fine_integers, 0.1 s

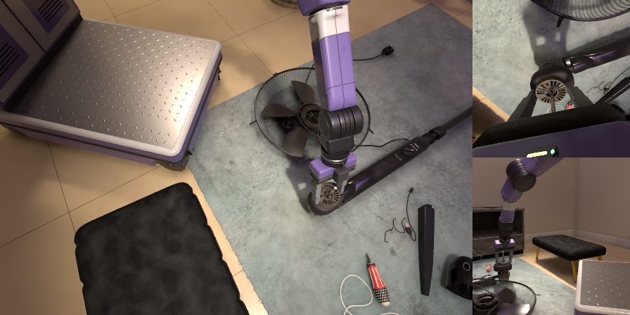R 837 -250 148, 21 -28 -94, 80 60 0, 71. Camera 642 -551 872, -12 43 -89, 97 24 -1
83717,-24970,14769,12614,25166,-2233,7059

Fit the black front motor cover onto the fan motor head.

83671,-25010,14682,12622,25223,-2203,6108
